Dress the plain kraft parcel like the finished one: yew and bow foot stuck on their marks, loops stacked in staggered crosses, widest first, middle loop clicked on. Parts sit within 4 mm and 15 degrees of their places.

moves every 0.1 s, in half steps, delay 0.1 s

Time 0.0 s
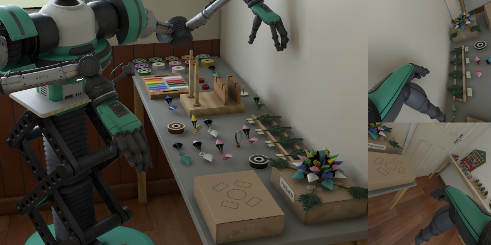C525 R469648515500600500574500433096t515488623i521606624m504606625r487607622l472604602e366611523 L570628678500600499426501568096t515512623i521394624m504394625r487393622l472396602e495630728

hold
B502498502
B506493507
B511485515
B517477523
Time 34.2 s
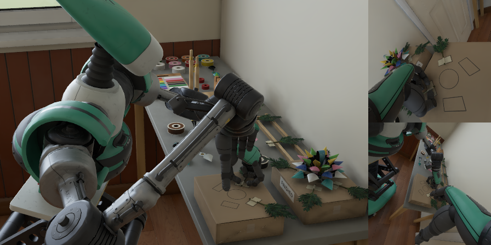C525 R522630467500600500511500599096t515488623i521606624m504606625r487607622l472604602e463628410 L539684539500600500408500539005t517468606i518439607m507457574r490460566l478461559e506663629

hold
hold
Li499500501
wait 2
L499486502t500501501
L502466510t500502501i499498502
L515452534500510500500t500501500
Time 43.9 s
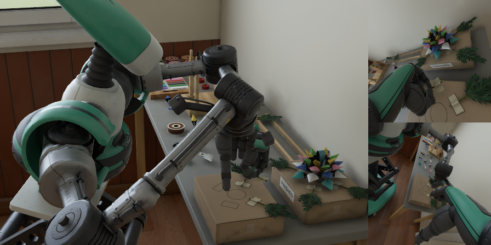C525 R522630467500600500511500599096t515488623i521606624m504606625r487607622l472604602e463628410 L546673533500600500433500426000t517462606i519448608m507456565r490458558l478459552e527619598

B496501500
B484502500
B467504500
B454505501
Lt500497499i501504498r499499499 B448506501
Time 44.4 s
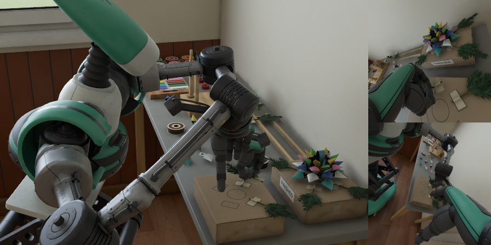C525 R515630469499600500511500599096t515488623i521606624m504606625r487607622l472604602e452628413 L538674534500600500433500426000t517462606i519448608m507456565r490458558l478459552e516619600

B452505501
B464504500
B482502500
hold
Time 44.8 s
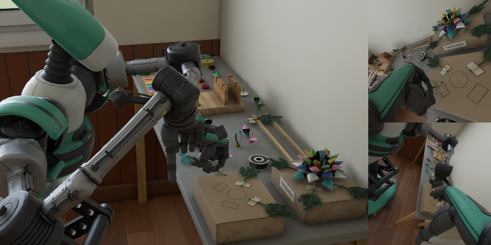C525 R495629473501600500510500599096t515488623i521606624m504606625r487607622l472604602e438628416 L519673539501600500433501426000t517462607i519448608m507456565r490458557l478459552e501619604

hold
hold
hold
hold
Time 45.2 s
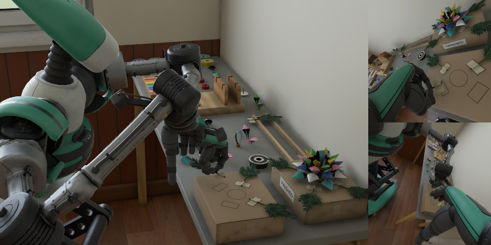C525 R497630473500600500510500599096t515488623i521606624m504606625r487607622l472604602e437628416 L520674539500600500433500426000t517462607i519448608m507456565r490458557l478459552e501619604

hold
hold
hold
hold
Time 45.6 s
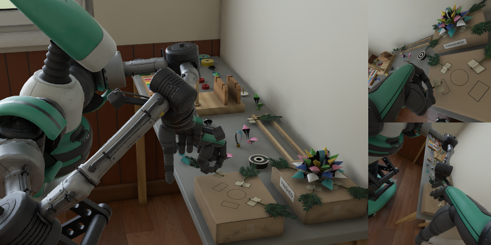C525 R496630473500600500510500599096t515488623i521606624m504606625r487607622l472604602e437628417 L519674539500600500433500426000t517462607i519448608m507456565r490458557l478459552e500619604

hold
L497514501e499492502
L496528503e498484499
L496530503e499488497
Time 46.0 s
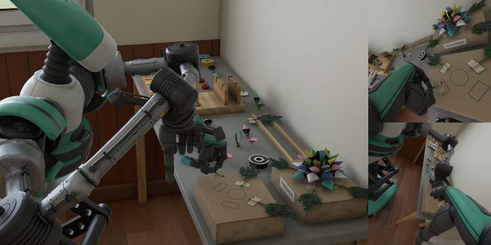C525 R496630473500600500510500599096t515488623i521606624m504606625r487607622l472604602e437628417 L519676539500600500433500426000t517462607i519448608m507456565r490458557l478459552e500618604

L497522501e499492497
L498512499e499496497
L500502500
hold
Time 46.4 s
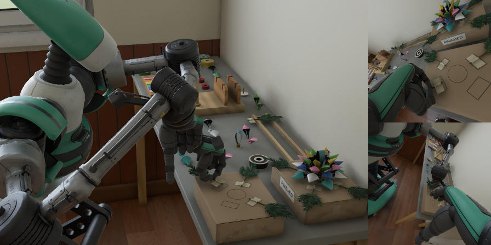C525 R496630473500600500510500599096t515488623i521606624m504606625r487607622l472604602e437628417 L519679539500600500433500426000t517462607i519448608m507456565r490458557l478459552e500617603

hold
hold
hold
L503506504500494500500e500496500
L506512507500490500500e500494496
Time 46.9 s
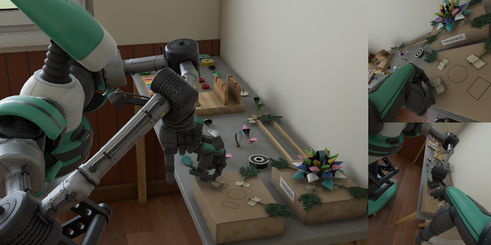C525 R496630473500600500510500599096t515488623i521606624m504606625r487607622l472604602e437628417 L519680539500600500433500425000t517462607i519448608m507456565r490458557l478459552e500616603

L505516504e500492496
L502514501e499490493
L500512500e498488495
L500508500i500503498e498488495
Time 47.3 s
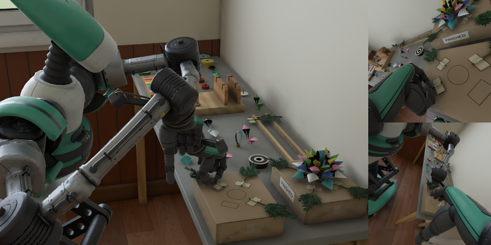C525 R496630473500600500510500599096t515488623i521606624m504606625r487607622l472604602e437628417 L520683540500600500437500423000t517462607i519448608m507456565r490458557l478459552e500615602

Lt500499499i500501499
Lt500501500i500499500
Li500499500
Lt500502500i500498500
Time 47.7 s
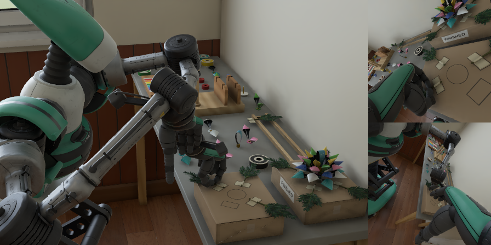C525 R496630473500600500510500599096t515488623i521606624m504606625r487607622l472604602e437628417 L520684540500600500437500423000t517463606i519447608m507456565r490458557l478459552e500614602

Lt500503500i500497500
Lt500506500i499492500m500500502r500501501l500500501
Lt500504500m500501505r500500502l500500503
Lt500502500i499495500m500500506r500502506l501502505
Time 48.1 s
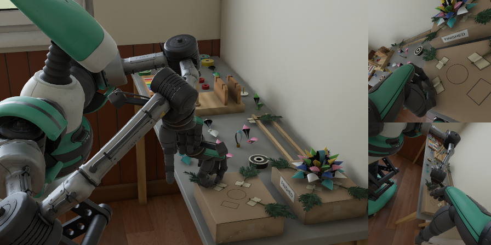C525 R496630473500600500510500599096t515488623i521606624m504606625r487607622l472604602e437628417 L520684540500600500437500423005t517468606i518440608m507456567r490458558l478459553e500614602

Lm499500506
Lm499500504r500500504l500500502
Lr500500502l500500502
Lm500500502r500500502
Lr500500502l501501502
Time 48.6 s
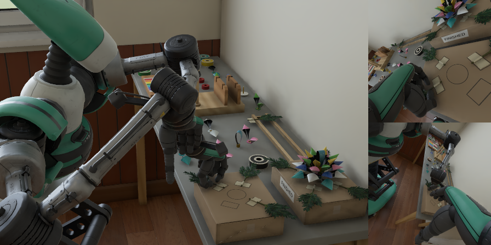C525 R496630473500600500510500599096t515488623i521606624m504606625r487607622l472604602e437628417 L520684540500600500437500423005t517468606i518438608m506457574r490460565l478461559e500614602

hold
L500498500r500500501
L502494496e498490495
L508488493e496480489
L513490486e495476482
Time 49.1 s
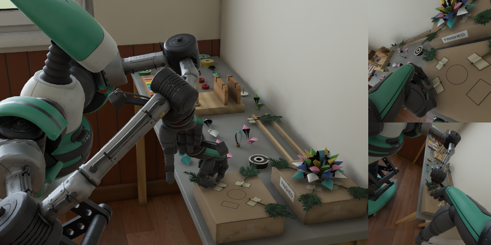C525 R496630473500600500510500599096t515488623i521606624m504606625r487607622l472604602e437628417 L520683540500600500437500423005t517468606i518438608m506457574r490460566l479461560e499612601

L519494483e497484479
L517498484
L511504490
L507506494
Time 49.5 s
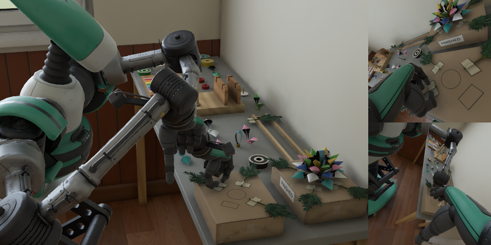C525 R496630473500600500510500599096t515488623i521606624m504606625r487607622l472604602e437628417 L524682537500600500437500423005t517468606i518438608m506457574r490460566l479461560e499610597

L503508499
L500508500
L498506499
L498506499
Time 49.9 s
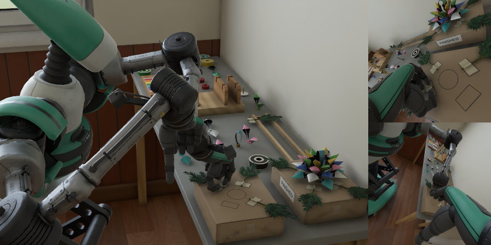C525 R496630473500600500510500599096t515488623i521606624m504606625r487607622l472604602e437628417 L524684536501600500437500423005t517468606i518438607m506457574r490460566l479461560e499611597

L500508500
hold
Li500500501
hold
Lt501500501
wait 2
Rm500499500 Li500500502
Ri498500500m500485500r500492501l500499501 Li499500502
Ri496500500m500453485r500462496l502480507
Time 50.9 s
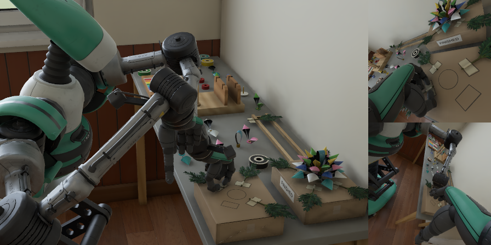C525 R496630473500600500510500599096t515488623i521606624m504602625r488605622l472604602e437628417 L524684536501600500437501423005t517468606i518439607m506457574r490460566l479461560e499611597

Ri495500500m501446465r502438471l505448498
Rm502460454r502448450l507438471
Ri498500500m502484466r503476452l505461452
Rl502488465
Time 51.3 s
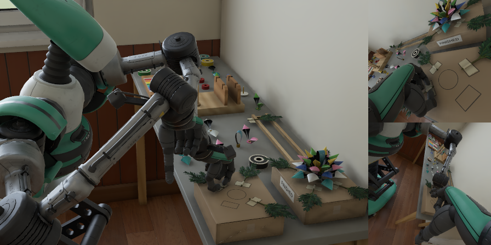C525 R496630473500600500510500599072t515488623i516604624m506545580r490540575l479538577e437628417 L524684536501600500437501423005t518468606i518439607m506457574r490460566l479461560e499611597

Rm501499495l500501484
hold
R505502503t500505501i500495501r500500499l500501497 L499496502i499499502
R512508508t500511502i500489502 L498476504
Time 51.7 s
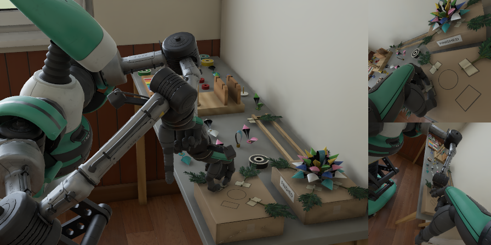C525 R496630473500600500510500599070t515489623i515604624m507544575r490540566l478539561e437628417 L524683536501600500437500423005t518468607i518438608m506457574r490460566l479461560e499611597

R518512513t500512501i500488501 L499456515500506500500e491466520
R522512515t500511499i500487495 L502442534500514500500i500501499e481440540
R525512518t500510493i500489489 L503438555503530499500t499500500e473440571
R527516522t500511486i501488483 L504438566504552497500e464452603
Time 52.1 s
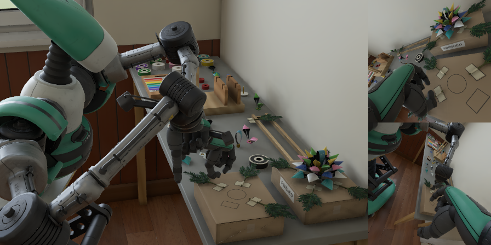C525 R501632476500600500510500599044t515505623i515585620m507544575r490540566l478539560e441629418 L525673543501600500429501430005t518468607i518438609m506457574r490460566l479461560e496601606

R533522524t501511484i501490487 L506442576504568497500i500500499e452470632
R537520524t501510489i501490494 L507432588504574495500e436494658
R536522526t501512495i501490499 L505428597503574495500e414516667
R536524526t500510498i501488500 L505428602503574495500
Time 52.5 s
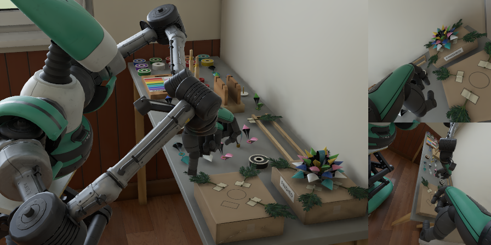C525 R508637481500600500510500599023t517519607i517571608m507544575r490540566l478539560e448631421 L526659560504600501403504474005t517468607i518438608m506457574r490460566l479461560e483599636

R538524527t501510499i501495500 L506426603503574495500
R540524528i501495500 L506428603502574496500
R541524526t501505500 L506430600502572496500
R541524526t499497500i500497499m500500499 L505434596501568498500
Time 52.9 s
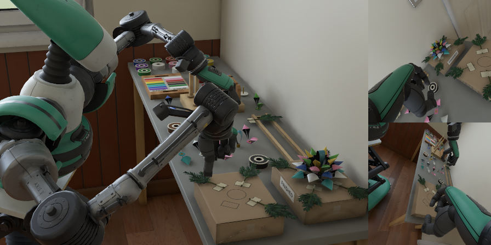C525 R516642487500600500510500599009t518530607i518563608m507544575r490540566l478539560e455633425 L527644580507600497404508527005t517468607i518438608m506457574r490460566l479461560e458613662

R538524527t500504497i501490496m500500497r500500498l501500498 L505442582501560498500
R539524525t500501500i499500500m499500500r499500500l501500500 L505454564499548497500
R539524525t501505499i501497499m499500500r500500499l500500499 L502470543499532497500
R541524526t500500501i499505502m500500501r500500501l500500501
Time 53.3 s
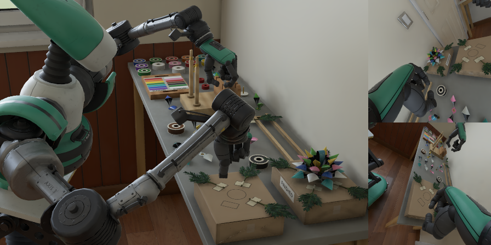C525 R524647493500600500510500599005t518532606i518560607m506544574r490540565l479539559e461635430 L528634594509599493419511558005t517468607i518438608m506457574r490460566l479461560e448619667

R541522526 L500498504502504501500
R539522525
R538524527
R538524527
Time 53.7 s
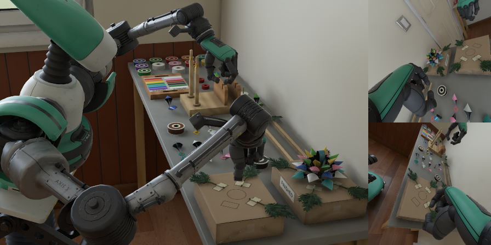C525 R533652498500600500510500599007t517532606i518563608m506544574r490540566l479539560e468636436 L528634594508599494420510559005t517468607i518438608m506457574r490460566l479461560e448619667

R538522527
R537520524
R534520523
R528518520e517496521
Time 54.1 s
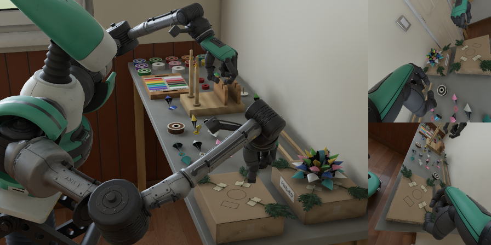C525 R541657503500600500510500599007t517531606i518563608m506544574r490540566l479539560e473637443 L528634594508599494420510559005t517468607i518438608m506457574r490460566l479461560e448619667

R525516518
R524512516
R520512514
R517510510
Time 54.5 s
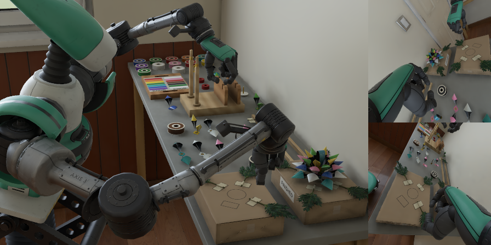C525 R546660507500600500510500599007t517531606i518563608m506544574r490540566l479539560e476637447 L528634594508599494420510559005t517468607i518438608m506457574r490460566l479461560e448619667

R512506508500502500500
hold
hold
hold
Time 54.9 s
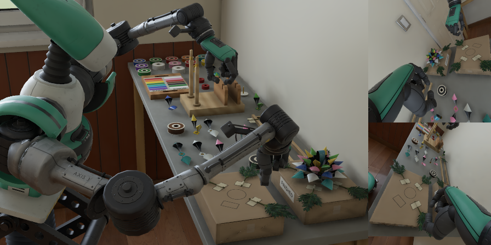C525 R547661508500600500511500599007t517531606i518563608m506544574r490540566l479539560e477637448 L528634594508599494420510559005t517468607i518438608m506457574r490460566l479461560e448619667

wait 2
B500505503
B501514508
B502525514
B503535519
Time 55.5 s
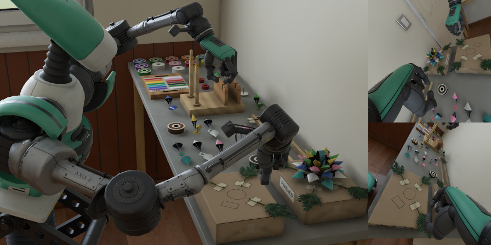C525 R548661510500600500510500599007t517531606i518563608m506544574r490540566l479539560e478637451 L527634597508600494419510558005t517468607i518438608m506457574r490460566l479461560e448619669

B504544524
B504552528
B504558532
B504562535
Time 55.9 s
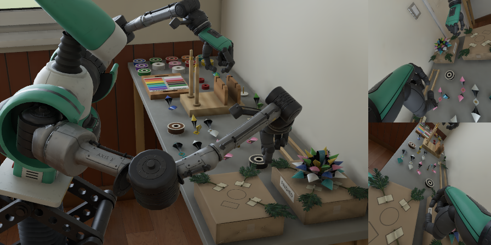C525 R554661543500600500502500600007t517531606i518563608m506544574r490540566l479539560e490637482 L527634627508600495415510552005t517468607i518438608m506457574r490460566l479461560e440619696

B504565537
B504568537
B504568537
L497498501 B504566537
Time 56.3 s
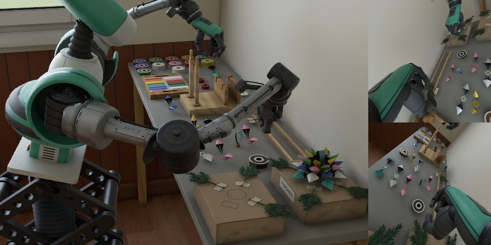C525 R557661587500600500492500600007t517531606i518563608m506544574r490540566l479539560e501637520 L522634668509599496410510542005t517468607i518438608m506457574r490460566l479461560e428619727

B504562535
B504557532
B504551528
B504543524
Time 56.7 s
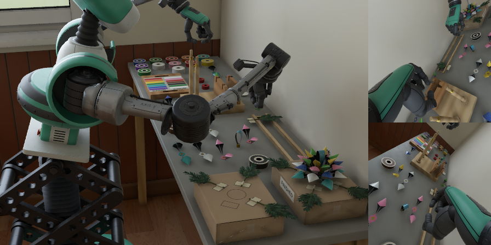C525 R556661627500600500482500598007t517531606i518563608m506544574r490540566l479539560e507637553 L513634705509599496406510533005t517468607i518438608m506457574r490460566l479461560e414619753

B503535519
B502525514
B501515508
hold
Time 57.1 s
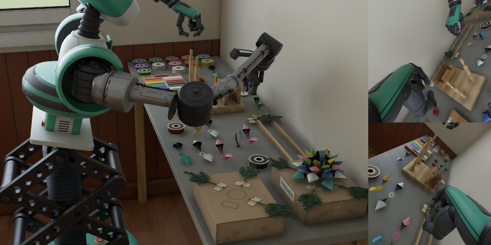C525 R554661649500600499477501597007t517531606i518563608m506544574r490540566l479539560e508637569 L507634724510599496405510528005t517468607i518438608m506457574r490460566l479461560e407619765

hold
hold
hold
hold
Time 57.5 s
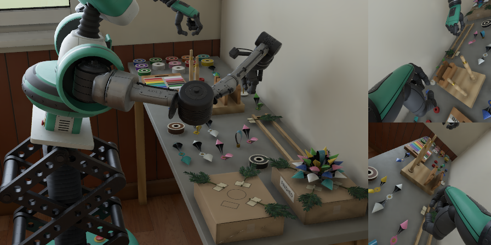C525 R554661648500600500477500597007t517531606i518563608m506544574r490540566l479539560e508637569 L507634723510599497405510528005t517468607i518438608m506457574r490460566l479461560e407619764

hold
hold
hold
R512518517
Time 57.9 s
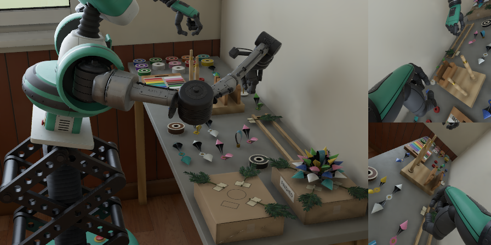C525 R554661649500600500477500597007t517531606i518563608m506544574r490540566l479539560e508637569 L506634724510599497405510528005t517468607i518438608m506457574r490460566l479461560e407619765

R526540539
R538562560
R545572568
R543574563
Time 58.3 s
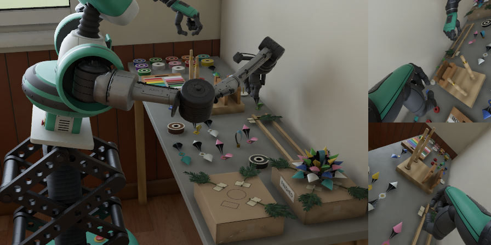C525 R560670658499600500476500597007t517531606i518563608m506544574r490540566l479539560e510639583 L506634724510599497405510528005t517468607i518438608m506457574r490460566l479461560e407619765

R533568551501500498500
R519554529
R507540512
R502522501
